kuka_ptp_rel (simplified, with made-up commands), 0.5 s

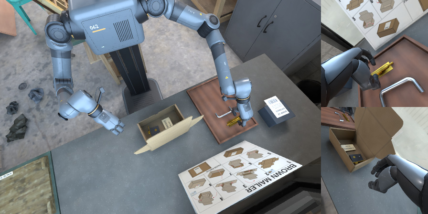R joints 13 32 -6 118 -136 85 173, 491 -123 968, 0 -1 -100, 82 57 0, 23, tips 17 27 123, 25 67 125, 6 67 125, -14 67 121. L joints 22 64 -34 76 53 -41 27, 627 510 843, 0 0 -100, -99 -17 0, 15, tips 17 -24 108, 26 -68 109, 6 -44 75, -13 -40 67. Torso joints 691. Base. Camera 770 68 1690, -38 5 -92, 30 95 -7

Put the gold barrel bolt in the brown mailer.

R: GRIP(23.9)
L: PTP_REL {A1 0.52, A2 -1.42, A3 -0.61, A4 -2.19, A5 -0.20, A6 1.05, A7 -0.89}
L: GRIP(15.8)
